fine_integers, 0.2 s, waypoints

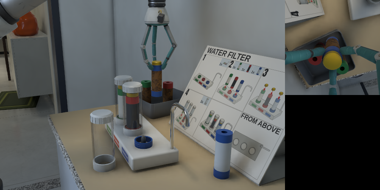R 648 -79 191, 0 0 -100, -73 68 0, 33, tips 0 -23 198, 20 11 199, -20 12 199. Base. Camera 235 -1075 409, 32 90 -29, 94 -34 -1
64841,-7873,19084,12542,-28744,39,3259,0,-2261,19842,1951,1062,19908,-1978,1225,19889,0,0,0

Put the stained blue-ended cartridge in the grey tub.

64768,-6491,14260,11551,-29215,114,1818,0,-1063,19497,261,97,19274,-234,271,19294,3,6,1
